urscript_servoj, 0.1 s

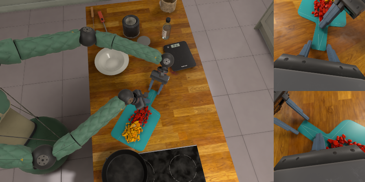R joints 68 -19 -76 52 41 -57 -150, 869 506 19, 47 42 -77, 67 -74 1, 0. L joints 63 54 -63 52 -58 92 -101, 875 590 15, -5 -74 -67, -100 7 0, 51. Torso joints 729. Camera 1035 34 1240, -19 38 -91, 91 41 -2
servoj([1.1783, -0.3263, -1.3255, 0.9015, 0.7141, -0.9934, -2.6160]) # right
rq_move(255) # right
servoj([1.1034, 0.9436, -1.1045, 0.9093, -1.0102, 1.6055, -1.7543]) # left
rq_move(136) # left
set_torso([0.729])

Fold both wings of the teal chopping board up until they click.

servoj([1.1730, -0.3327, -1.3281, 0.8812, 0.7171, -0.9834, -2.6248]) # right
servoj([1.1030, 0.9405, -1.1069, 0.9049, -1.0127, 1.6062, -1.7549]) # left
rq_move(162) # left
set_torso([0.728])
